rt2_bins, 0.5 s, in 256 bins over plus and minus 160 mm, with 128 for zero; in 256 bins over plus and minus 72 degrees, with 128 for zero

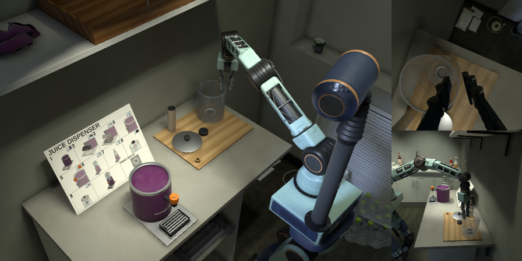R 686 -216 1009, 9 -10 -99, -76 -65 -1, 28. Base. Camera -401 1051 2245, 52 -52 -68, -69 -72 2

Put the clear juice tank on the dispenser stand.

0 130 126 103 128 129 127 204 128 128 128
